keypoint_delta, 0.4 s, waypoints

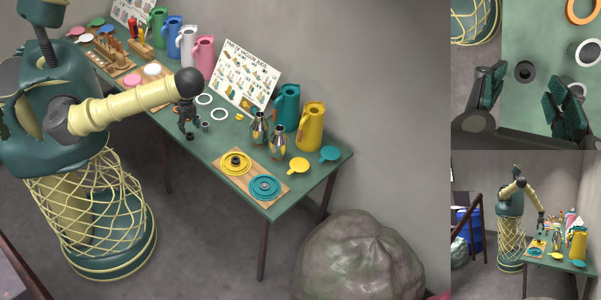R -211 1583 1566, 1 100 0, 84 -1 54, 66. Base. Camera 1665, -1 75 66, 100 1 0

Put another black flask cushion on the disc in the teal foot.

R499553498500499500500499500
